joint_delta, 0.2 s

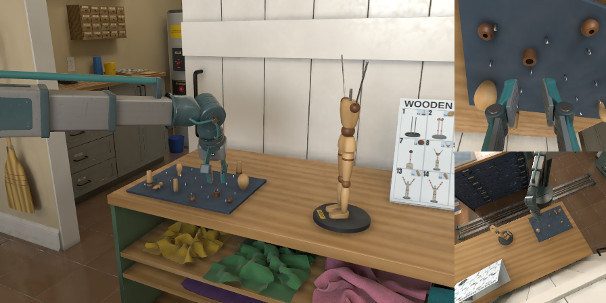R joints 35 83 109 110 22 -70 -60, 689 -358 68, 39 14 -91, -34 94 0, 27. Torso joints 703. Base. Camera -230 -880 474, 84 45 -30, 46 -89 -2

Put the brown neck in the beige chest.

R501485500500505518491500 B500500500
